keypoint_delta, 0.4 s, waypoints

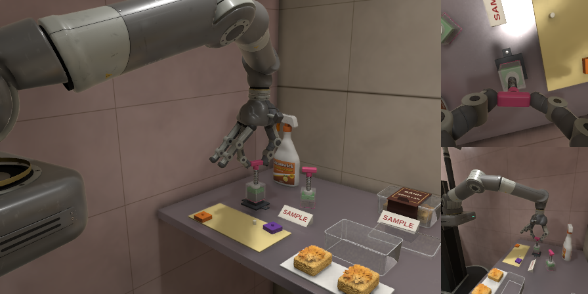R 95 314 1004, -5 100 -2, -90 -5 -44, 37, tips 0 -32 175, 30 123 158, 0 28 177, -30 120 161. Camera 454, -1 26 96, 100 2 0

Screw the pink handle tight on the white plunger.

R499502495488500472512502548t500516495i500487510m500475492r500490508
